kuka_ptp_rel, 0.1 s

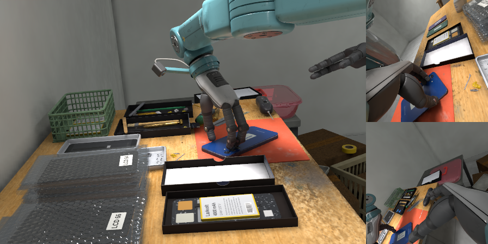R joints 16 24 -43 142 -11 -65 126, 447 -24 122, 43 87 -24, 82 -49 -30, 96, tips 15 -12 123, 21 106 124, 4 106 125. L joints 97 22 -103 51 106 -110 -159, 537 260 26, -1 2 -100, 99 -16 -1, 45, tips 15 -17 124, 21 -77 126, 4 -77 125. Torso joints 194. Camera 41 855 330, 67 -66 -32, -72 -69 -8

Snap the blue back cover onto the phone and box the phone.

L: PTP_REL {A1 0.39, A2 0.25, A3 0.18, A4 0.51, A5 0.14, A6 -0.36, A7 0.34}
L: GRIP(45.0)
